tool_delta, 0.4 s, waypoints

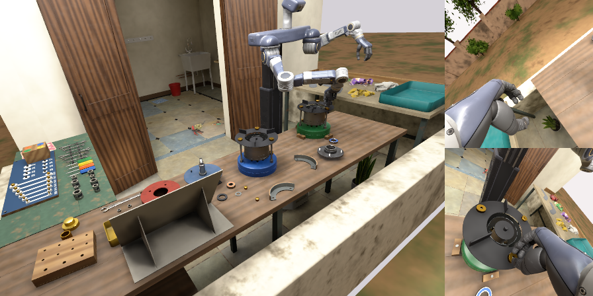R 618 560 1521, 0 100 0, 4 0 100, 6, tips 15 37 125, 24 58 126, 6 57 125, -10 40 66, -21 39 59. L 965 359 1861, 0 100 0, -50 0 87, 38, tips 15 -20 124, 24 -73 126, 6 -73 126, -10 -40 66, -21 -39 60. Base. Camera 782, -4 47 88, 100 9 0

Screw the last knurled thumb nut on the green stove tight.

R499500502500500467501t500500500i500501500m501500500r499500500l500500499 L500500500500500500501t500500500i500500500m500500500r500500500l499500500 B500500500
